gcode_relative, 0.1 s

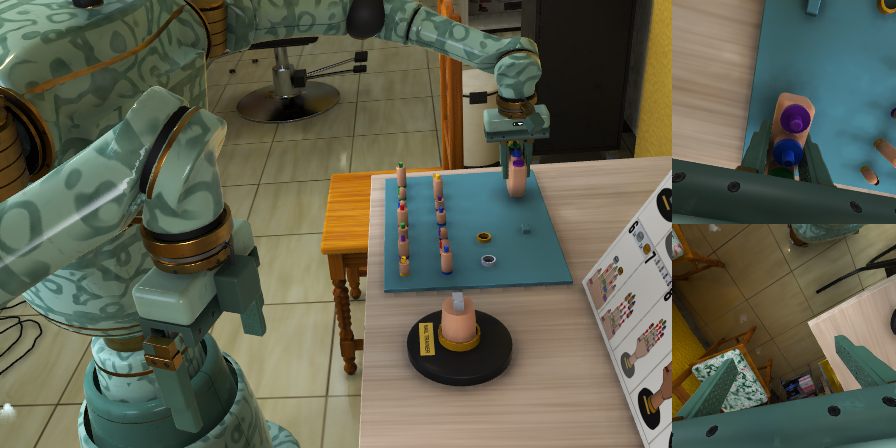R 440 -362 1044, 0 0 -100, 0 100 0, 110. L 565 469 810, 2 0 -100, -96 -29 -2, 28. Base. Camera 741 -744 1463, -36 77 -52, 93 36 -11

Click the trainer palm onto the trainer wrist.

T2 G91 G1 X-0.5 Y-11.4 Z11.1 A0.0 B0.0 C0.0 S0.0
